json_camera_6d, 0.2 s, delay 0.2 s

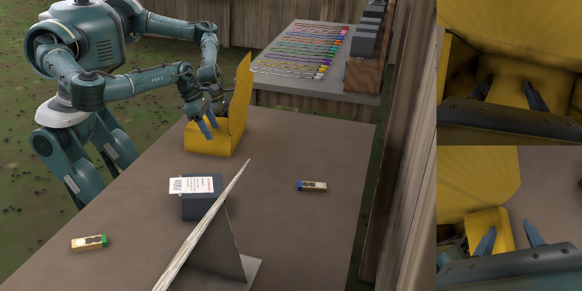R -20 -48 1463, 43 80 42, -27 55 -79, 57. L 28 -51 1649, 30 88 37, -28 45 -85, 66. Base. Camera 747, 1 -88 -47
{"right": {"position": [-0.020, -0.048, 1.463], "rotation": [0.862, -0.228, -0.453, -0.269, 0.553, -0.789], "gripper": 0.057}, "left": {"position": [0.028, -0.051, 1.649], "rotation": [0.912, -0.150, -0.383, -0.282, 0.449, -0.848], "gripper": 0.066}, "base": [0.000, 0.000, 0.000]}

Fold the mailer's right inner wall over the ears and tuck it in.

{"right": {"position": [-0.010, -0.041, 1.505], "rotation": [0.877, -0.249, -0.410, -0.270, 0.451, -0.851], "gripper": 0.065}, "left": {"position": [0.028, -0.038, 1.655], "rotation": [0.912, -0.139, -0.385, -0.289, 0.446, -0.847], "gripper": 0.066}, "base": [0.000, 0.000, 0.000]}
